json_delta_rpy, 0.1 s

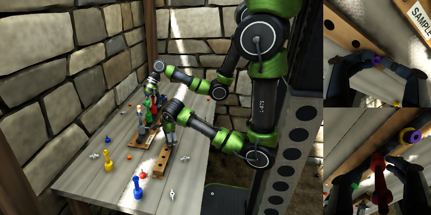R 535 -145 890, -3 -4 -100, -58 -81 5, 37, tips 0 -26 144, 12 27 146, -12 28 146. L 386 78 830, 0 0 -100, 56 -83 0, 13, tips 0 16 129, 12 -14 131, -12 -15 131. Base. Camera 176 835 1476, 26 -83 -50, -96 -27 -5

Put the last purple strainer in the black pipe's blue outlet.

{"right": {"position": {"x": 0.4, "y": 0.0, "z": 10.3}, "grip": 0.38}, "left": {"position": {"x": -0.1, "y": -0.2, "z": 1.5}, "thumb": {"thumb_x": 0.0, "thumb_y": 0.9, "thumb_z": -0.9}, "index": {"index_x": 0.0, "index_y": -1.5, "index_z": -0.3}, "middle": {"middle_x": 0.0, "middle_y": -1.7, "middle_z": -0.2}}}
